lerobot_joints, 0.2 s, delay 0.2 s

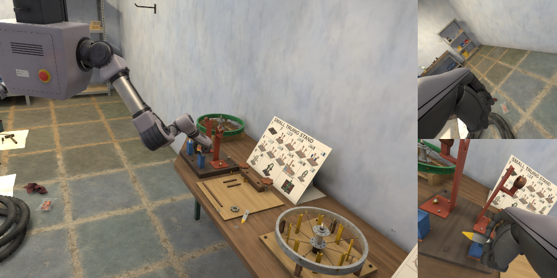R joints -23 39 101 1 -62 85, 354 -543 107, 9 7 -99, 47 -88 -2, 4, tips 15 32 109, 22 57 110, 5 45 63, -12 43 56, -28 41 51. L joints -5 39 126 17 -86 42, 440 420 282, 0 0 -100, -93 -37 0, 0, tips 21 -44 81, 20 -47 125, 5 -44 74, -11 -40 66, -27 -38 60. Torso joints 598. Base. Camera -1061 -834 871, 89 16 -42, 21 -98 6
{"right_j1.pos": -22.5, "right_j2.pos": 39.3, "right_j3.pos": 101.0, "right_j4.pos": 1.3, "right_j5.pos": -61.7, "right_j6.pos": 84.5, "right_grip.pos": 4, "right_thumb_x.pos": 15.1, "right_thumb_y.pos": 32.1, "right_thumb_z.pos": 108.9, "right_index_x.pos": 21.7, "right_index_y.pos": 56.9, "right_index_z.pos": 110.2, "right_middle_x.pos": 5.0, "right_middle_y.pos": 44.6, "right_middle_z.pos": 63.2, "right_ring_x.pos": -11.8, "right_ring_y.pos": 43.1, "right_ring_z.pos": 55.9, "right_little_x.pos": -27.8, "right_little_y.pos": 40.7, "right_little_z.pos": 51.3, "left_j1.pos": -4.9, "left_j2.pos": 39.0, "left_j3.pos": 126.5, "left_j4.pos": 17.2, "left_j5.pos": -85.6, "left_j6.pos": 41.5, "left_grip.pos": 0, "left_thumb_x.pos": 20.8, "left_thumb_y.pos": -43.9, "left_thumb_z.pos": 80.6, "left_index_x.pos": 20.4, "left_index_y.pos": -47.3, "left_index_z.pos": 124.6, "left_middle_x.pos": 5.0, "left_middle_y.pos": -43.9, "left_middle_z.pos": 74.1, "left_ring_x.pos": -11.3, "left_ring_y.pos": -39.9, "left_ring_z.pos": 66.1, "left_little_x.pos": -27.1, "left_little_y.pos": -37.7, "left_little_z.pos": 60.0, "t1.pos": 598.1, "forward.pos": 0.0, "left.pos": 0.0, "turn_left.pos": 0.0}

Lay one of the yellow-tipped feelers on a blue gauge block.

{"right_j1.pos": -22.5, "right_j2.pos": 39.3, "right_j3.pos": 101.0, "right_j4.pos": 1.2, "right_j5.pos": -61.6, "right_j6.pos": 84.5, "right_grip.pos": 9, "right_thumb_x.pos": 15.1, "right_thumb_y.pos": 27.6, "right_thumb_z.pos": 108.8, "right_index_x.pos": 21.8, "right_index_y.pos": 63.1, "right_index_z.pos": 110.1, "right_middle_x.pos": 5.0, "right_middle_y.pos": 43.6, "right_middle_z.pos": 67.2, "right_ring_x.pos": -11.8, "right_ring_y.pos": 42.1, "right_ring_z.pos": 59.4, "right_little_x.pos": -27.3, "right_little_y.pos": 39.1, "right_little_z.pos": 54.3, "left_j1.pos": -4.9, "left_j2.pos": 39.0, "left_j3.pos": 126.5, "left_j4.pos": 17.3, "left_j5.pos": -85.6, "left_j6.pos": 41.5, "left_grip.pos": 0, "left_thumb_x.pos": 20.8, "left_thumb_y.pos": -44.0, "left_thumb_z.pos": 80.7, "left_index_x.pos": 20.1, "left_index_y.pos": -47.9, "left_index_z.pos": 125.0, "left_middle_x.pos": 5.0, "left_middle_y.pos": -43.4, "left_middle_z.pos": 74.5, "left_ring_x.pos": -11.1, "left_ring_y.pos": -39.9, "left_ring_z.pos": 66.0, "left_little_x.pos": -26.8, "left_little_y.pos": -37.0, "left_little_z.pos": 60.4, "t1.pos": 598.1, "forward.pos": 0.1, "left.pos": -0.1, "turn_left.pos": 0.0}
